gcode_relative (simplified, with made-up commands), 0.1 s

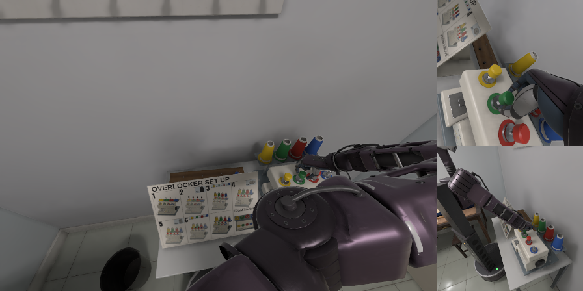R 95 -532 244, 0 0 -100, 100 -4 0, 17, tips 13 19 104, 13 60 105, 6 36 63, -8 34 56, -18 33 50. Base. Head -45 46. Camera 105 -61 751, 49 -49 -72, -71 -71 0

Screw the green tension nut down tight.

G91 G1 X0.0 Y0.0 Z0.0 A0.0 B0.0 C0.0 S0.0
M100 (thumb) 1.4 14.7 -4.8
M100 (index) 2.5 -14.5 -5.2
M100 (middle) 0.0 -0.1 -1.3
M100 (ring) 0.0 0.0 -2.1
M100 (little) 0.4 0.0 -1.0
